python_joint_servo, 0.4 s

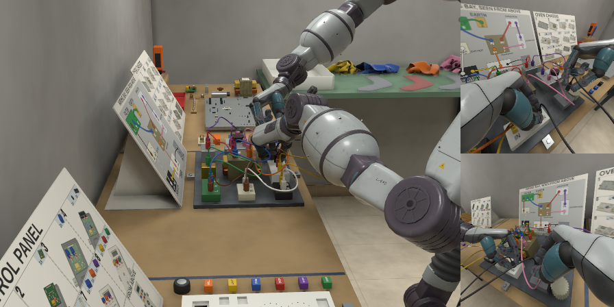R joints 39 89 -70 108 161 -23 -46, 462 -392 105, -12 68 -72, 98 19 2, 0, tips 21 44 153, 25 71 154, 9 55 79. L joints 40 15 -67 108 24 -61 67, 465 -273 64, -24 -50 -83, -94 34 7, 0, tips 20 -44 152, 25 -70 154, 9 -56 79. Torso joints 560. Base. Camera 658 1147 582, -4 -94 -34, -100 5 0
right.servo_j([0.684, 1.548, -1.214, 1.883, 2.806, -0.407, -0.806])
right.gripper.move(0.000)
right.move_thumb(0.021, 0.044, 0.153)
right.move_index(0.025, 0.071, 0.154)
right.move_middle(0.009, 0.055, 0.079)
left.servo_j([0.706, 0.263, -1.169, 1.886, 0.424, -1.068, 1.178])
left.gripper.move(0.000)
left.move_thumb(0.020, -0.044, 0.152)
left.move_index(0.025, -0.070, 0.154)
left.move_middle(0.009, -0.056, 0.079)
torso.move(0.560)
base.move(0.000, 0.000, 0.000)

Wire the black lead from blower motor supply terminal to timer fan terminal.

right.servo_j([0.689, 1.559, -1.207, 1.891, 2.795, -0.414, -0.785])
right.move_thumb(0.023, 0.060, 0.148)
right.move_index(0.027, 0.056, 0.149)
left.servo_j([0.706, 0.262, -1.169, 1.884, 0.424, -1.067, 1.177])
left.move_thumb(0.023, -0.059, 0.148)
left.move_index(0.026, -0.055, 0.149)
